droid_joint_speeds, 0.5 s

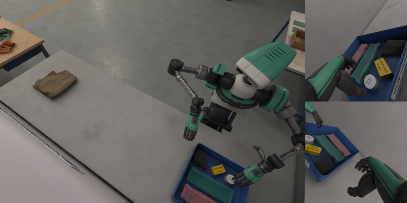R joints 121 71 -105 126 68 -57 48, 503 -190 219, 15 4 -99, 95 26 15, 64, tips 15 7 125, 21 86 125, 4 86 125, -13 87 122, -28 89 109. L joints 63 57 -52 105 69 -55 6, 574 176 140, 15 -10 -98, -80 57 -18, 80, tips 15 1 125, 21 -94 126, 4 -94 125, -13 -95 122, -27 -96 107. Torso joints 242. Base. Camera 999 -255 1161, -52 -24 -82, -48 87 5

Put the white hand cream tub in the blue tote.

[0.00, 0.00, 0.00, 0.00, 0.00, 0.00, 0.00, 0.34, 0.000, 0.000, 0.000, 0.000, 0.000, 0.000, 0.000, 0.000, 0.000, 0.000, 0.000, 0.000, 0.000, 0.000, 0.000, 0.15, 0.11, 0.12, 0.28, -0.15, -0.33, 0.53, 0.06, 0.000, 0.009, 0.000, 0.000, -0.008, 0.000, 0.000, -0.010, 0.000, 0.000, -0.010, 0.000, 0.000, -0.004, -0.004, 0.000, 0.000, 0.000, 0.000]
